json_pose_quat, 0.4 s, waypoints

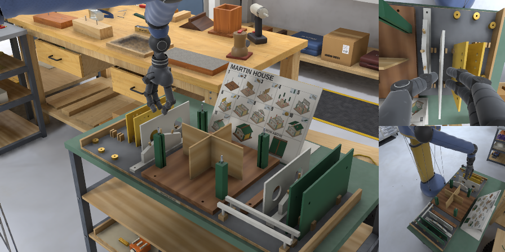R 800 -127 173, -1 6 -100, -6 100 6, 18, tips 0 -21 177, 15 20 178, -15 20 178. Base. Camera -175 -1377 968, 58 65 -49, 73 -68 -3
{"arm": {"position": [0.800, -0.127, 0.173], "rotation": [0.003, 0.031, -0.999, -0.032], "gripper": 0.018, "thumb": [0.000, -0.021, 0.177], "index": [0.015, 0.020, 0.178], "middle": [-0.015, 0.020, 0.178]}, "base": [0.000, 0.000, 0.000]}

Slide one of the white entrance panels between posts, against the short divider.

{"arm": {"position": [0.801, -0.126, 0.135], "rotation": [0.003, 0.040, -0.999, -0.033], "index": [0.015, 0.020, 0.179], "middle": [-0.015, 0.019, 0.178]}}
